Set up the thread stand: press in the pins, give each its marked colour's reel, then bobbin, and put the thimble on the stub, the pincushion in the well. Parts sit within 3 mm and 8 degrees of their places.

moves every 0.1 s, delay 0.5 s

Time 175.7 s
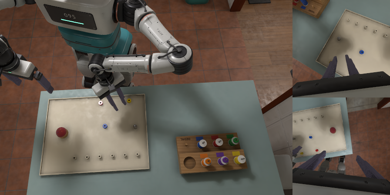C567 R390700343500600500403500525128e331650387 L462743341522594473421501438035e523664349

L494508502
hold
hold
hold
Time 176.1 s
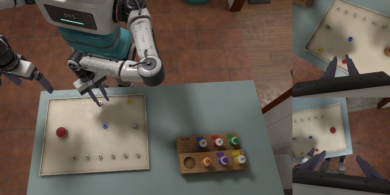C567 R390700344500600500403500525128e331650387 L446747346522594473421500439035e501667342

L500505499
L500511500
L500513500
L500512500e499502499
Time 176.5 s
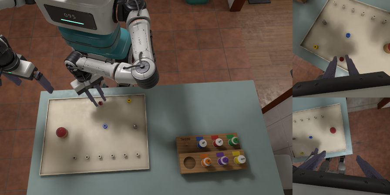C567 R390700344500600500403500525128e331650387 L445749346521594473421500439035e500668341

L500507500e498500500
hold
hold
L500499500500500501481
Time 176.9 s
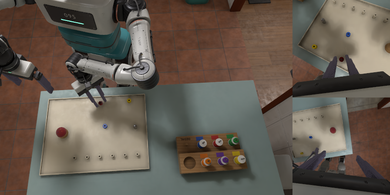C567 R390700343500600500403500525128e331650387 L445753346521594473421500439035e499670341

L500500500
hold
hold
hold
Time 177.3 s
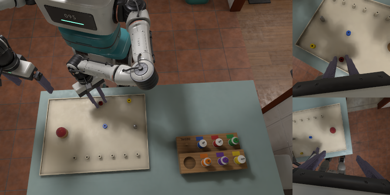C567 R390700343500600500403500525128e331651387 L445755346521594473421500439035e499670341

hold
hold
hold
L505493498500500500496
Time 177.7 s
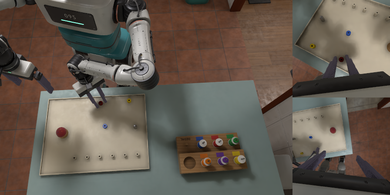C567 R390700343500600500403500525128e331651387 L445755346520594473421499439021e499670341

L512486496
L526483490
L539484485
L547486482
L550488481500500499500
L550489481e552496530
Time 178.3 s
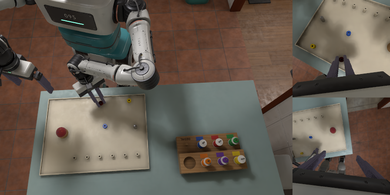C567 R390700343500600500403500525128e331651387 L447752345520594473421499439020e503669342

L550490481
L551490481
L551491482500500499500
L550490481
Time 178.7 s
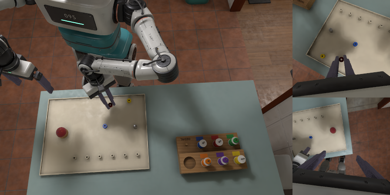C567 R390700343500600500403500525128e331651387 L464746339519594473421499439020e526666351

L550490481
L551490481
L551491481
L550491481
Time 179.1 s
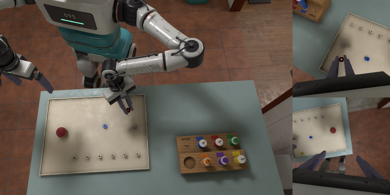C567 R390700344500600500403500525128e331650387 L486742331520594473420499439020e547668367

L550491481
L550490480
L550490480
L550490481499501499500
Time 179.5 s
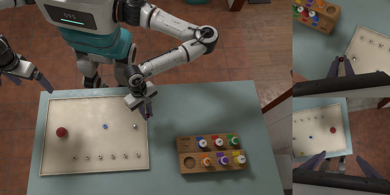C567 R390700344500600500403500525128e331650387 L508737323520594473420499439020e558673383

L550491481
L550491481
L550491481
L550492481
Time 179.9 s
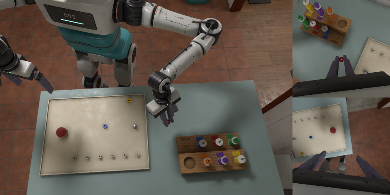C567 R390700344500600500403500525128e331650387 L530733314520594473420500439020e562675392

L550492481
L547494481
L542498483
L529503488
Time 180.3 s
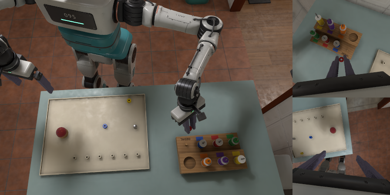C567 R390700344500600500403500525128e331650387 L552729306520594473420499440020e563676394

L515507494
L505505497
hold
hold
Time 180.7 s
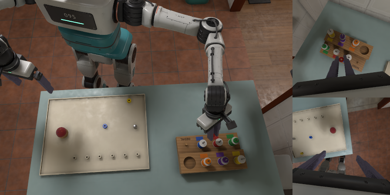C567 R390700344500600500403500525128e331650387 L573726298519594473420499440020e561674390

hold
hold
L499503499501500500500
L498505499
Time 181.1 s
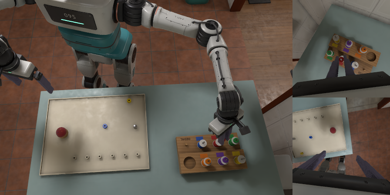C567 R390700344500600500403500525128e331650387 L580728295520594472420500440020e561674388

L499506500
L499506500
L500507500500501501500
L500506500
L500504500500500500500
hold
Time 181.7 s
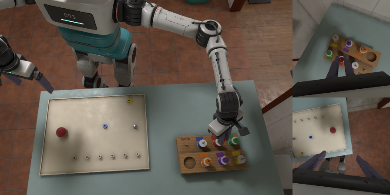C567 R390700343500600500403500525128e331650387 L579730295521594473420501440020e560674388

hold
hold
L500507500
L500514500
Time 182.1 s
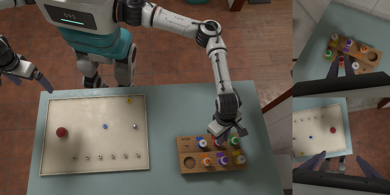C567 R390700343500600500403500525128e331650387 L579732295520594473419500441020e560675388

L500512500
L500505500500500500511
L500501500
hold
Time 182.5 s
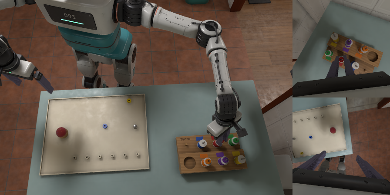C567 R390700344500600500403500525128e331650387 L579733295520594473420500441020e560675388

hold
hold
L500500500
hold
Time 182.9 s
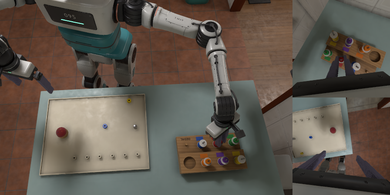C567 R390700344500600500403500525128e331650387 L579737295520594473420500441020e560675388

hold
L500490500
L499480500500500500504
L493476502
L483478503500501500500
L468485506
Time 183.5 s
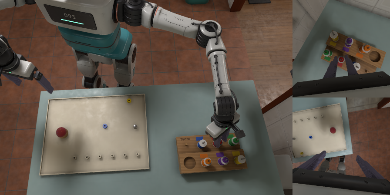C567 R390700344500600500403500525128e331650387 L579737295520594473420500441031e560675388

L456493508500502500500
L450500508500503500500
L448505509
L448508509501502501500
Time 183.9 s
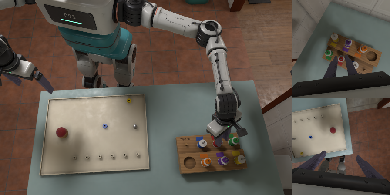C567 R390700344500600500403500525128e331650387 L577729296520594473419500441031e561674389

L449509508500503501500
L449509509500503501500
L448509509501503501500
L449509509501503500500e492495484
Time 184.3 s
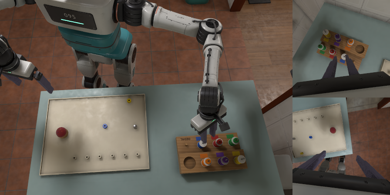C567 R390700344500600500403500525128e331650387 L558726299520594472418500443035e561675390

L449509508500503500500e490494482
L449509508500502501500e489495479
L449509509500502501500e486497476
L449509509500503501500e483496474
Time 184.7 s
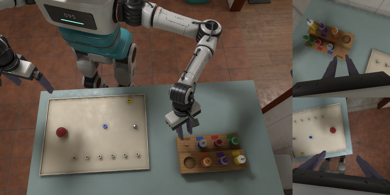C567 R390700344500600500403500525128e331650387 L535730303518594471416500446035e560675386

L449509509500503500500e481497472
L449509509501503500500e477497470
L449509509e473496469
L449509509500502501500e470497470
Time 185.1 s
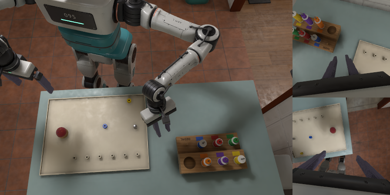C567 R390700344500600500403500525128e331650387 L513734307517594470414500449035e555672377

L449509508500503501500
L450510508500503500500
L450511508500503500500
L452512508
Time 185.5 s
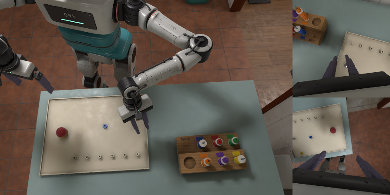C567 R390700344500600500403500525128e331650387 L488738311517594470412501453035e544671364

L458513507500502501500e465502482
L471514505e477502489
L485512503e486505494
L495507502
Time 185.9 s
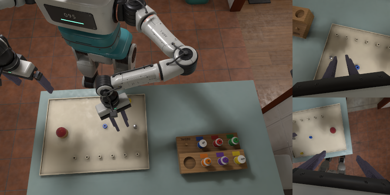C567 R390700344500600500403500525128e331650387 L468742314516594469410501456035e528671351

hold
hold
hold
L500506499500501500500
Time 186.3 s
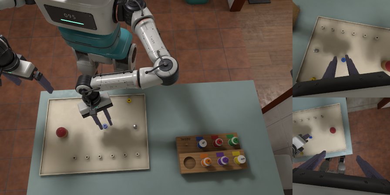C567 R390700344500600500403500525128e331650387 L453748317515594469409500458035e516673345

L500512499
L501514499
L500511500
L500506500
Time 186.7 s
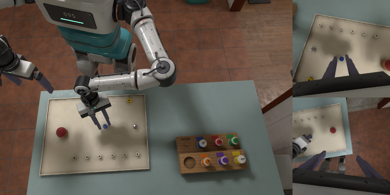C567 R390700344500600500403500525128e331650387 L452749317514594469409500458035e516673345

hold
L500501500
L500500500500500500481
L500500500
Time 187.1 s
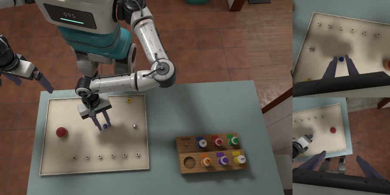C567 R390700343500600500403500525128e331650387 L452754317514594469409500459035e516676345

hold
hold
hold
hold
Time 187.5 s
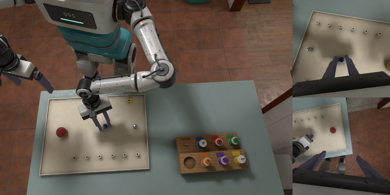C567 R390700344500600500403500525128e331650387 L452755317514594469409500459035e516676345

L504493499
L511486498
L525482495
L538482492500499500500
L546484491500498500500
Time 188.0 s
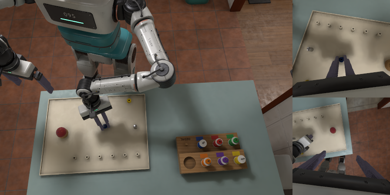C567 R390700344500600500403500525128e331650387 L452755317514594469409500459020e516676345

L549486490500498500500
L549487489
L549488489500498499500e533496528
L549488490e530496529
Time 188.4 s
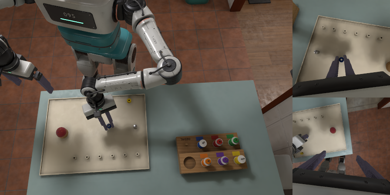C567 R390700344500600500403500525128e331650387 L462748315514594469409500459020e526673349

L549489490500498499500e527498529
L550489490
L550489489500498500500
L549489489
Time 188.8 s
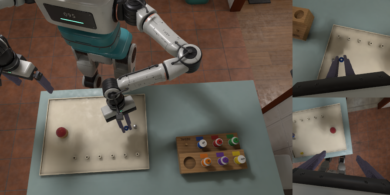C567 R390700344500600500403500525128e331650387 L486741310515594469410500456020e542671362

L549489490500498499500
L550488490
L550488489500498500500
L549489489
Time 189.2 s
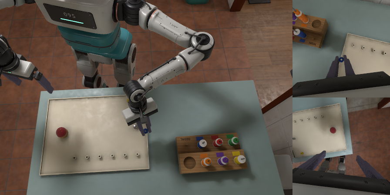C567 R390700344500600500403500525128e331650387 L505737306515594470411499454020e553672374

L549489489499499499500
L549490490499498499500
L549491490
L546493490500499499500
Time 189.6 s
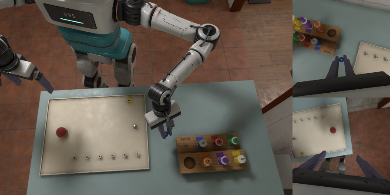C567 R390700344500600500403500525128e331650387 L527732301516594471412500452020e558673384

L541497491500498499500
L528502494
L514506497
L505505499
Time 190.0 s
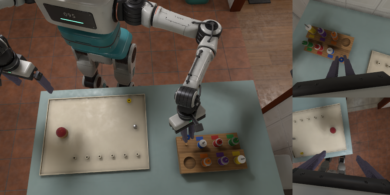C567 R390700344500600500403500525128e331650387 L549728297516594471413499450020e560673388

hold
hold
hold
L500503500
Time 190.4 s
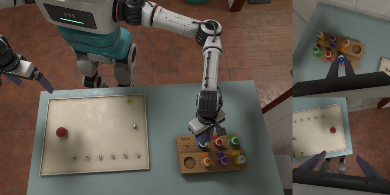C567 R390700344500600500403500525128e331650387 L562728294517594471414500449020e560674388

L499505500
L499506501
L500506500
L500507500
L500506500
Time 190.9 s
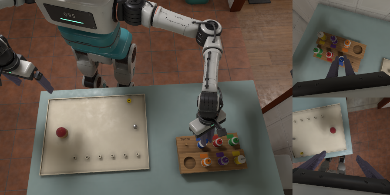C567 R390700344500600500403500525128e331650387 L562729294518594471414500449020e560674388

L500504500
hold
hold
hold
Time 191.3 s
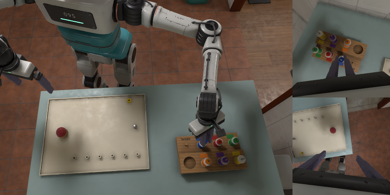C567 R390700344500600500403500525128e331650387 L562732294518594471414500449020e560674388

L500507500
L500514500
L500512500
L500505500500500500511
hold
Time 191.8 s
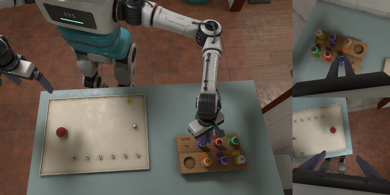C567 R390700344500600500403500525128e331650387 L562733294518594471414500449020e560674388

hold
hold
hold
L500500500
